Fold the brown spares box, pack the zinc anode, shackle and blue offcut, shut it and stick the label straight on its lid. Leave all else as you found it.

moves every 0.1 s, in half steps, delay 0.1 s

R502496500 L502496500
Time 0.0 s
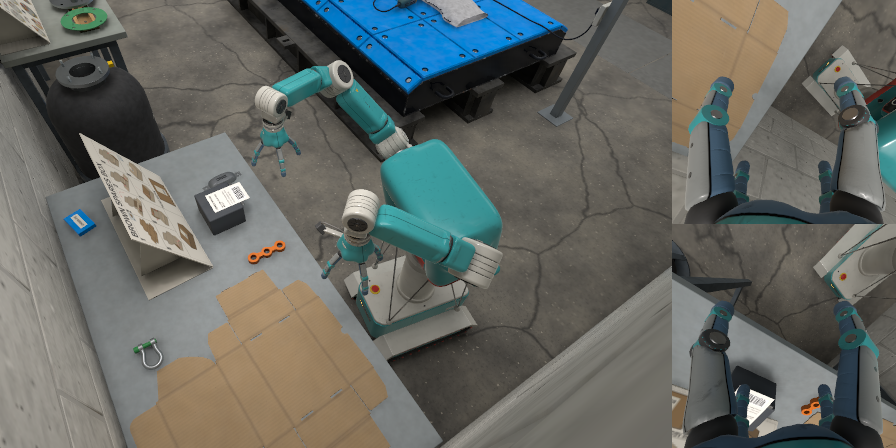C553 R459740497500600499538500407126t500427623i572500623m500572623r428500623e503706551 L516722389500600500462500593126t500573623i573500623m500427623r427500623e582698378

R502494500 L502494500
R502490500e491502505 L504490502e499498494
R504482502e487504507 L504482502e497496490
R504474502500500502500e487498507 L504474500e495490489
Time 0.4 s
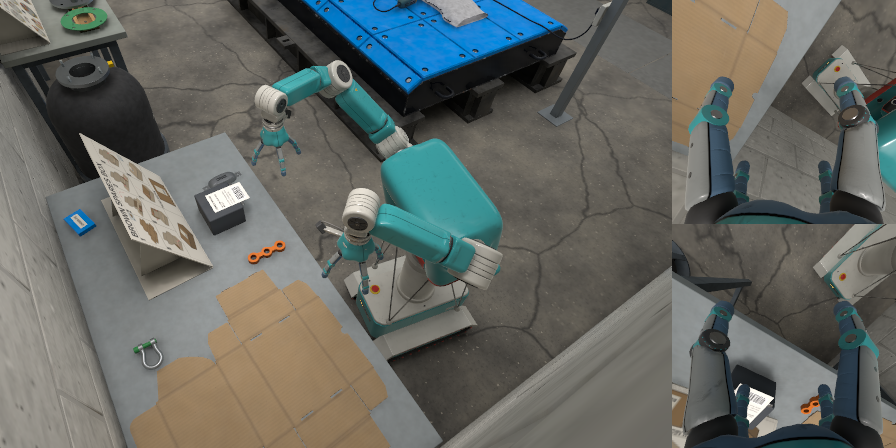C553 R459739497500600499538500407126t500427623i572500623m500572623r428500623e502706551 L516720389499600500462500593126t500573623i573500623m500427623r427500623e581697378

R502468500e490490503 L504468500500500502500e497482494
R502462500e492482499 L504464502e498474496
R504458500e494476499 L504458502e496470498
R502452500e496472498 L502452500e494466501
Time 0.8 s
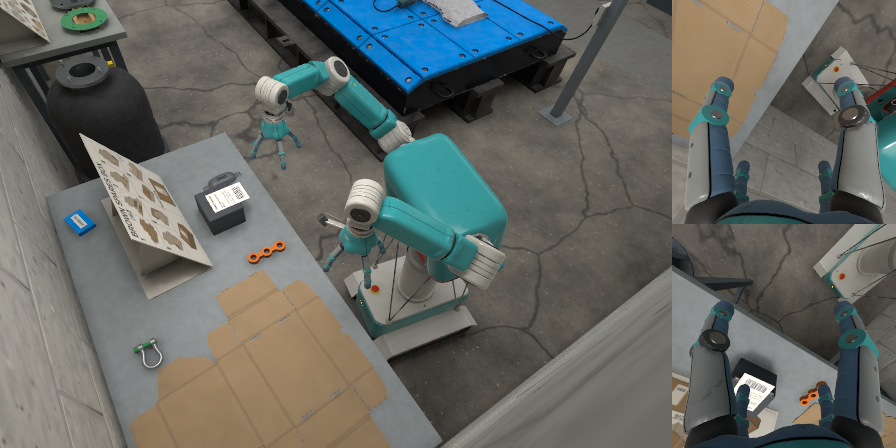C553 R459731497499600499538500407126t500427623i572500623m500572623r428500623e500704552 L517713389499600500462500593126t500573623i573500623m500427623r427500623e581694377

R502448500e497470494 L502448500e491466505
R502448500e497472494 L502448502e491466507
R502452500e499470494 L500452502e493466505
R502456502e500468498 L502456500e498464504
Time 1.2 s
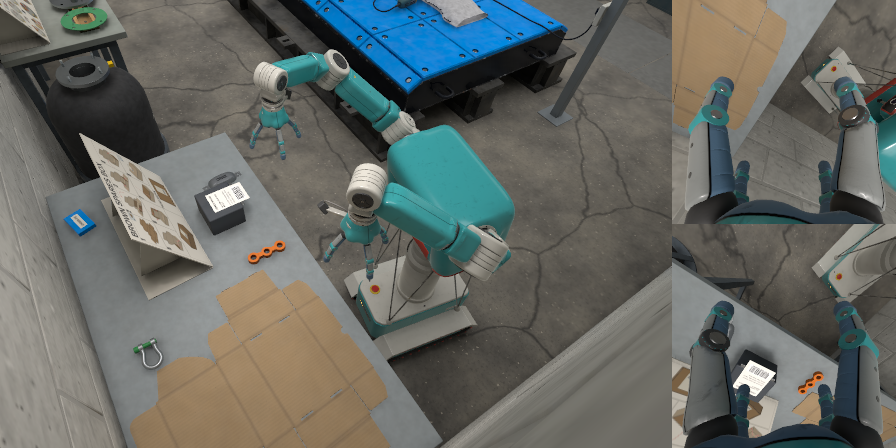C553 R459720497499600499538500407126t500427623i572500623m500572623r428500623e499697551 L517702389499600500462500593126t500573623i573500623m500427623r427500623e579686377

R502456500e500468498 L502458500e500464504
R502456500e500466496 L502456500e500462504
R502454500e500466496 L502454500e499460508
R502456500e500466496 L502456500e499460506
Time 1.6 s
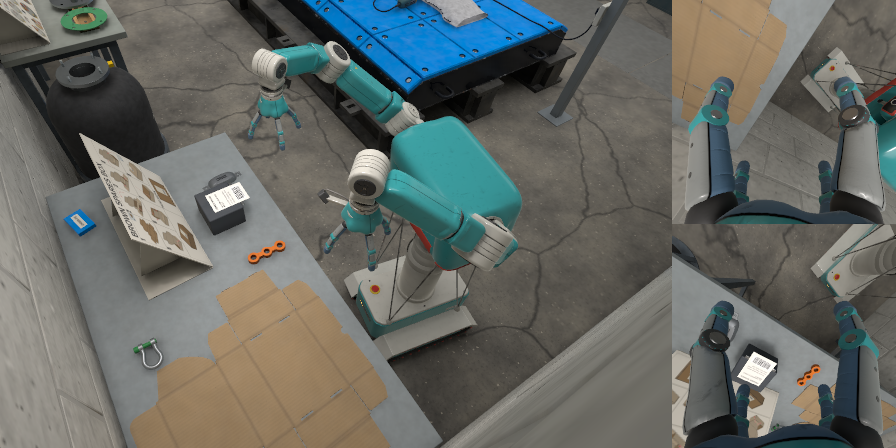C553 R459710497499600499538500407126t500427623i572500623m500572623r428500623e499688549 L517692389499600500462500593126t500573623i573500623m500427623r427500623e579675379

R500456502e500466496 L502456502e499460506
R502454500e500464496 L502454502e501458508
R502456500e500466496 L502456500e501458506
R502456500e500466496 L502456500e501458508
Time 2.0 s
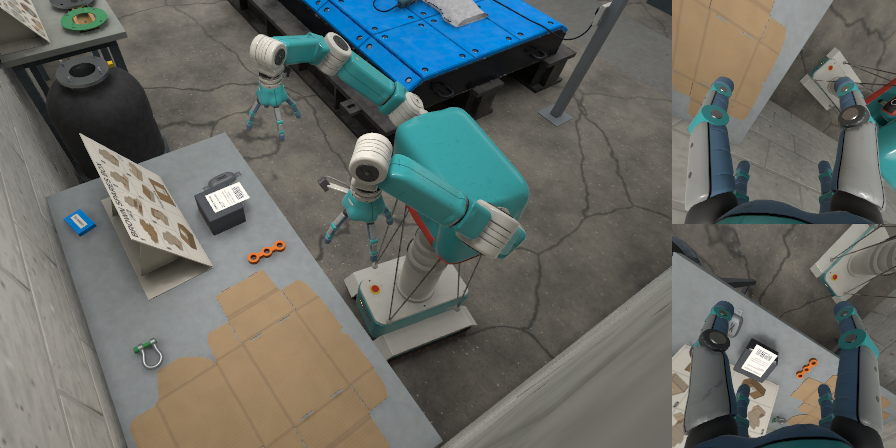C553 R459702497499600499538500407126t500427623i572500623m500572623r428500623e499682548 L517684389499600500462500593126t500573623i573500623m500427623r427500623e579668380

R502456500e502464496 L500456500e499460508
R502458500e500466498 L502458500e500462504
R502456500e500466496 L502456500e501458506
R502456500e500466496 L502456500e501458506
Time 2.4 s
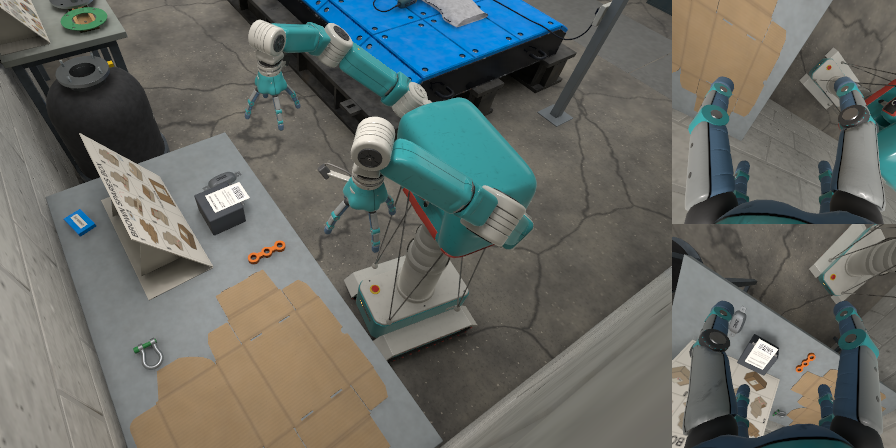C553 R459693497499600499538500407126t500427623i572500623m500572623r428500623e500674547 L517675389499600500462500593126t500573623i573500623m500427623r427500623e579659382

R500458502e500464498 L502458502e500462504
R500456500e502464496 L502456502e499460506
R502456500e502464496 L502458500e499460506
R502458500e502464498 L502458500e500460504
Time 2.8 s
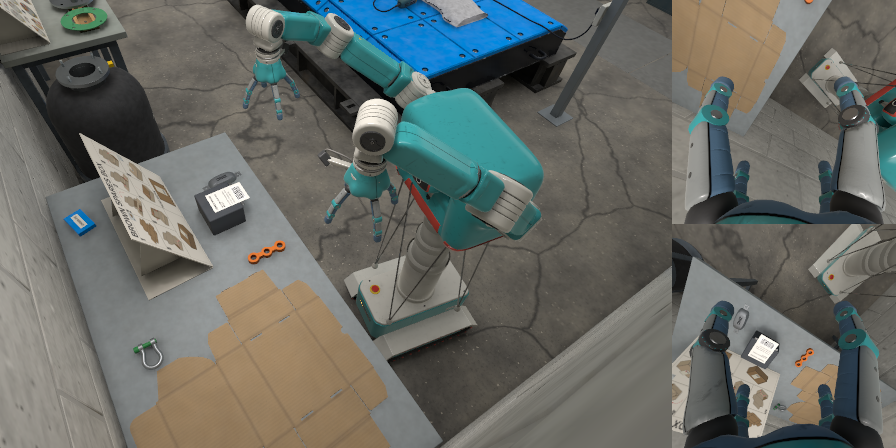C553 R459684497499600499538500407126t500427623i572500623m500572623r428500623e500666546 L516666389499600500462500593126t500573623i573500623m500427623r427500623e579650383

R502458500e502462498 L502458500e499460506
R502458500e502462498 L500458500e499460506
R502458500e502460498 L502458500e499460506
R502460500e502460498 L502460500e500462502
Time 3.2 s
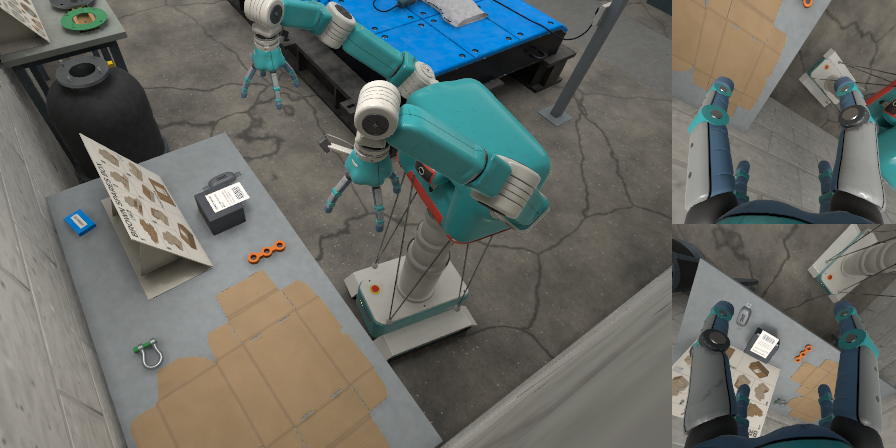C553 R459675497499600499538500407126t500427623i572500623m500572623r428500623e500658545 L516657389499600500462500593126t500573623i573500623m500427623r427500623e579641384

R502458500e502460498 L502458502500500500500e500462504
R502458500e502462498 L502458502e500460504
R502458502e502460500 L502458500e500460502
R502458502e502460498 L502456500e500460504
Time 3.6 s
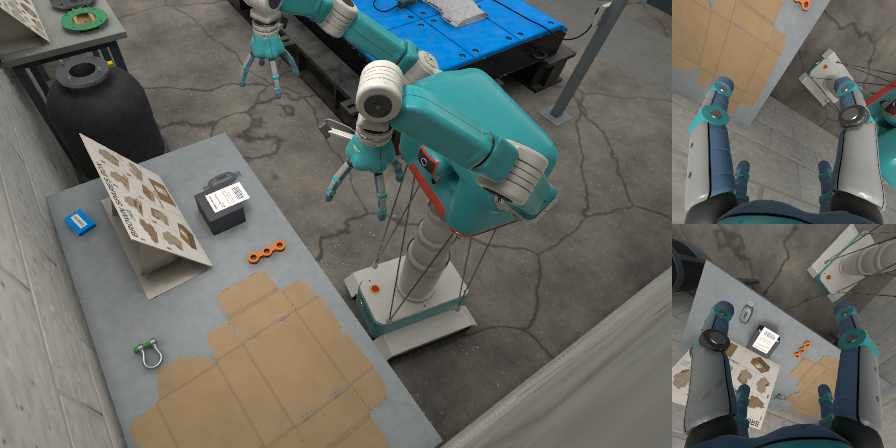C553 R459666497499600499538500407126t500427623i572500623m500572623r428500623e501649545 L516648389499600500462500593126t500573623i573500623m500427623r427500623e579633385

R502458500e502462498 L502458500e500462502
R500460500e500462498 L502460500e500462500
R500458500e502460498 L502460500e500460500
R502458500e502460500 L502458502e500462502
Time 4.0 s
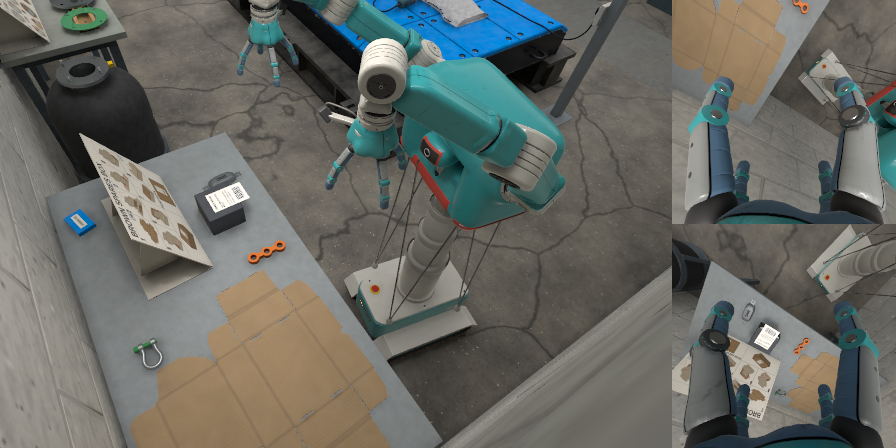C553 R459658497499600499538500407126t500427623i572500623m500572623r428500623e502640544 L516640389499600500462500593126t500573623i573500623m500427623r427500623e579624386

R504458502e500462500 L502458502e498462502
R502460502e500462500 L502460500e498462500
R502464500e500464502 L502464500e500462498
R502468500e498466504 L502470500e505464494
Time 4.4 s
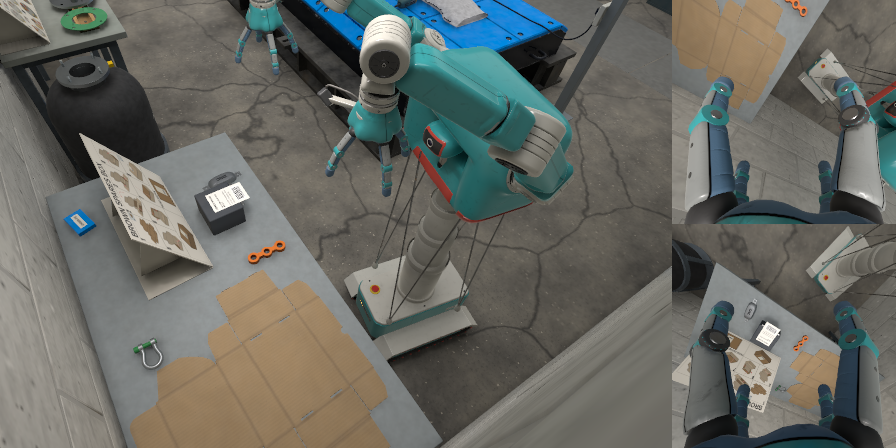C553 R459650497499600499538500407126t500427623i572500623m500572623r428500623e502632544 L516631389499600500462500593126t500573623i573500623m500427623r427500623e579616386

R502476500e497474506 L502476500e503470492
R502482502e498482504 L502482500e500482496
Re500492500 L502488500e500492500
Le500498502
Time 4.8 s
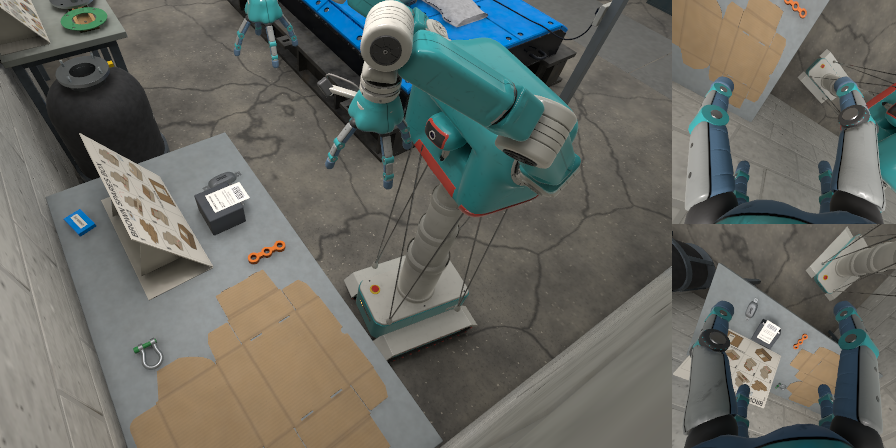C553 R459646497499600499538500407126t500427623i572500623m500572623r428500623e502626545 L516627389499600500462500593126t500573623i573500623m500427623r427500623e579609385

R502494500
L504496502
hold
hold
